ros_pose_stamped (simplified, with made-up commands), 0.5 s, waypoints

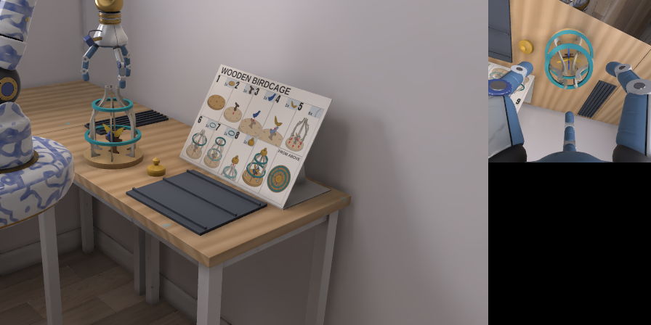R 447 226 1041, 1 0 -100, 8 100 0, 122, tips 0 -69 147, 60 34 147, -60 34 147. Base. Camera -302 -1245 1478, 60 70 -38, 78 -63 6
pose: {position: {x: 0.4471, y: 0.2263, z: 1.0406}, orientation: {x: 0.042, y: 0.999, z: 0.002, w: 0.003}}
gripper: {position: 0.1218}
thumb: {thumb_x: 0.0000, thumb_y: -0.0693, thumb_z: 0.1470}
index: {index_x: 0.0596, index_y: 0.0342, index_z: 0.1467}
middle: {middle_x: -0.0596, middle_y: 0.0341, middle_z: 0.1468}
base: {forward: 0.0000, left: 0.0000, turn_left: 0.000}

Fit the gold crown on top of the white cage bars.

pose: {position: {x: 0.4444, y: 0.2068, z: 1.0440}, orientation: {x: 0.044, y: 0.999, z: 0.001, w: 0.003}}
gripper: {position: 0.1003}
thumb: {thumb_x: 0.0000, thumb_y: -0.0576, thumb_z: 0.1470}
index: {index_x: 0.0492, index_y: 0.0284, index_z: 0.1467}
middle: {middle_x: -0.0497, middle_y: 0.0289, middle_z: 0.1468}
base: {forward: -0.0001, left: 0.0000, turn_left: 0.000}
